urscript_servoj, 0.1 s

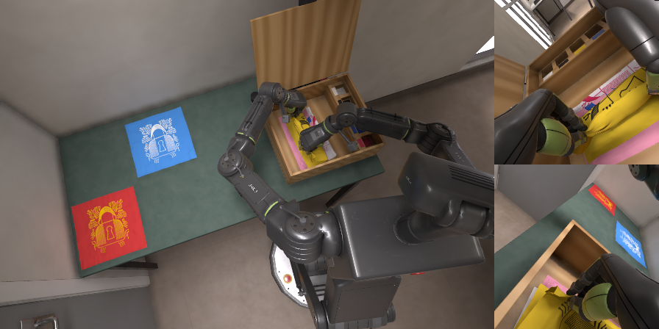R joints 56 15 -74 91 79 -65 -39, 385 85 81, 1 1 -100, -24 97 1, 0, tips 15 40 124, 21 50 126, 2 48 126, -12 47 122, -27 49 109. L joints 58 30 -62 71 88 -65 -50, 548 111 81, 0 1 -100, -21 98 1, 0, tips 16 -39 125, 22 -50 126, 6 -48 126, -12 -47 122, -28 -49 110. Torso joints 470. Base. Camera -19 338 1194, 32 -1 -95, -13 -99 -3
servoj([0.9738, 0.2655, -1.2840, 1.5918, 1.3723, -1.1314, -0.6723]) # right
rq_move(255) # right
set_thumb([0.015, 0.040, 0.124]) # right
set_index([0.021, 0.050, 0.126]) # right
set_middle([0.002, 0.048, 0.126]) # right
set_ring([-0.012, 0.047, 0.122]) # right
set_little([-0.027, 0.049, 0.109]) # right
servoj([1.0120, 0.5252, -1.0767, 1.2372, 1.5347, -1.1350, -0.8723]) # left
rq_move(255) # left
set_thumb([0.016, -0.039, 0.125]) # left
set_index([0.022, -0.050, 0.126]) # left
set_middle([0.006, -0.048, 0.126]) # left
set_ring([-0.012, -0.047, 0.122]) # left
set_little([-0.028, -0.049, 0.110]) # left
set_torso([0.470])
set_base([0.000, 0.000, 0.0000])

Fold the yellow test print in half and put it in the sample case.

servoj([0.9710, 0.2420, -1.2910, 1.5739, 1.3595, -1.1246, -0.6653]) # right
set_thumb([0.020, 0.075, 0.105]) # right
set_index([0.019, 0.028, 0.115]) # right
set_middle([0.005, 0.037, 0.120]) # right
set_little([-0.028, 0.049, 0.109]) # right
servoj([0.9996, 0.5449, -1.0692, 1.2442, 1.5417, -1.1363, -0.8892]) # left
set_thumb([0.020, -0.076, 0.105]) # left
set_index([0.018, -0.030, 0.116]) # left
set_middle([0.005, -0.037, 0.120]) # left
set_ring([-0.012, -0.048, 0.122]) # left
set_base([0.000, 0.000, -0.0005])
